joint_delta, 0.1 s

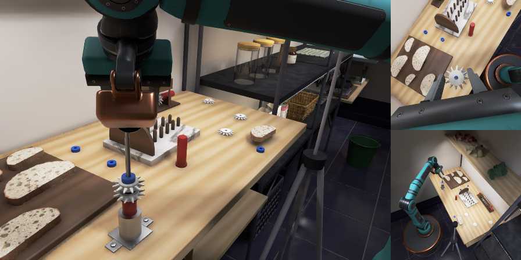R joints -31 -7 90 -28 96 -94, 550 175 251, 25 -40 -88, -84 -54 0, 53. Base. Camera 287 556 430, 34 -84 -42, -92 -40 6

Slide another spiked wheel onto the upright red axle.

R489506502501493511490 B500500500
